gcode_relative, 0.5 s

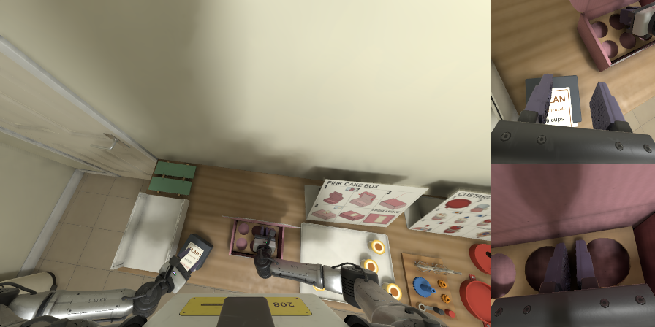R 196 -94 35, 72 -11 -68, -15 -99 0, 12. L 102 213 202, 52 -48 -71, -68 -73 0, 50. Base. Head 0 69. Camera 216 0 932, 36 0 -93, 0 -100 0

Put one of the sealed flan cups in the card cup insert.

T1 G91 G1 X-0.3 Y-0.3 Z-0.4 A0.0 B-0.1 C0.1 S36.2
